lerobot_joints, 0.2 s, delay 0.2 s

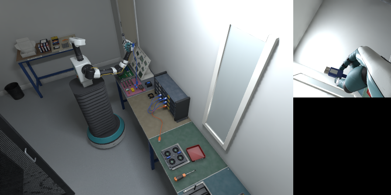R joints 67 -3 79 -114 -88 135, 449 -344 666, 36 -88 31, -92 -38 -2, 8, tips 15 30 124, 15 62 125, 6 45 62, -10 43 56, -22 42 51. Torso joints 403. Base. Camera -230 -1826 1564, 33 63 -70, 85 -52 -6
{"j1.pos": 66.8, "j2.pos": -3.5, "j3.pos": 79.2, "j4.pos": -114.5, "j5.pos": -88.2, "j6.pos": 134.8, "grip.pos": 8, "thumb_x.pos": 15.0, "thumb_y.pos": 30.4, "thumb_z.pos": 124.2, "index_x.pos": 15.4, "index_y.pos": 61.5, "index_z.pos": 125.3, "middle_x.pos": 6.1, "middle_y.pos": 44.9, "middle_z.pos": 62.3, "ring_x.pos": -10.1, "ring_y.pos": 43.3, "ring_z.pos": 55.6, "little_x.pos": -22.0, "little_y.pos": 42.1, "little_z.pos": 50.6, "t1.pos": 403.4, "forward.pos": 0.0, "left.pos": 0.0, "turn_left.pos": 0.0}

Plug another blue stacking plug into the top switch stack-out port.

{"j1.pos": 66.8, "j2.pos": -3.5, "j3.pos": 79.2, "j4.pos": -114.5, "j5.pos": -88.2, "j6.pos": 134.8, "grip.pos": 0, "thumb_x.pos": 15.9, "thumb_y.pos": 41.3, "thumb_z.pos": 121.3, "index_x.pos": 17.4, "index_y.pos": 51.3, "index_z.pos": 122.2, "middle_x.pos": 6.0, "middle_y.pos": 45.0, "middle_z.pos": 62.3, "ring_x.pos": -10.2, "ring_y.pos": 43.0, "ring_z.pos": 55.6, "little_x.pos": -21.3, "little_y.pos": 41.2, "little_z.pos": 51.2, "t1.pos": 403.4, "forward.pos": 0.0, "left.pos": 0.0, "turn_left.pos": 0.0}
